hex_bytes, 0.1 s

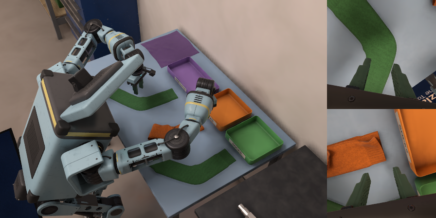R 151 1244 1014, 1 100 0, 93 0 37, 44. L -166 1227 1193, 0 100 0, -49 0 -87, 40. Base. Camera 2167, -2 76 65, 100 3 0

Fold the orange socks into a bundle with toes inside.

8127FC80C7FF8017E49AB7FB803801800800800A2F800800800
